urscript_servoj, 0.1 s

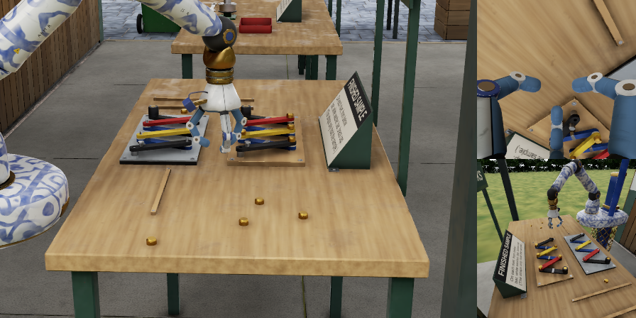R joints -8 41 26 88 -20 57 -68, 529 221 930, 0 0 -100, -30 95 0, 46, tips 0 -31 132, 27 16 132, -27 16 132. Torso joints 538. Base. Camera 637 -1426 1491, -4 94 -34, 100 4 0
servoj([-0.1364, 0.7076, 0.4510, 1.5315, -0.3477, 0.9876, -1.1927])
rq_move(172)
set_thumb([0.000, -0.031, 0.132])
set_index([0.027, 0.016, 0.132])
set_middle([-0.027, 0.016, 0.132])
set_torso([0.538])
set_base([0.000, 0.000, 0.0000])

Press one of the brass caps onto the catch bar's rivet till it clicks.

servoj([-0.0514, 0.7308, 0.4408, 1.4941, -0.3490, 0.9942, -1.2838])
rq_move(171)
set_middle([-0.026, 0.017, 0.132])
set_base([0.000, 0.000, 0.0004])
